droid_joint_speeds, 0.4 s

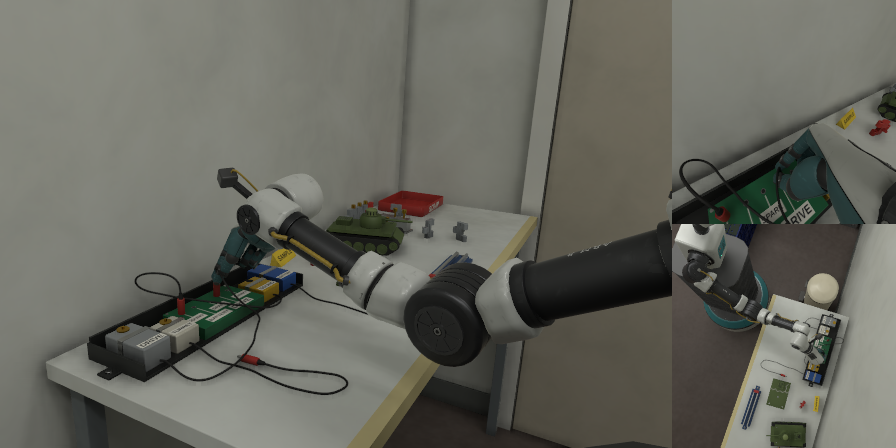R joints 61 10 56 -1 -61 56, 774 -339 64, 42 35 -84, 64 -77 0, 0, tips 14 37 125, 17 53 126, 7 45 63, -10 43 56, -22 42 51. Torso joints 220. Base. Camera 190 318 406, 46 -85 -27, -88 -48 3

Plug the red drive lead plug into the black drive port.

[0.01, 0.00, -0.01, 0.00, 0.01, 0.00, 0.91, -0.002, -0.054, 0.011, -0.009, 0.063, 0.010, 0.000, -0.001, 0.019, 0.001, -0.004, 0.020, 0.002, -0.005, 0.013, 0.000, 0.000, 0.000, 0.000]
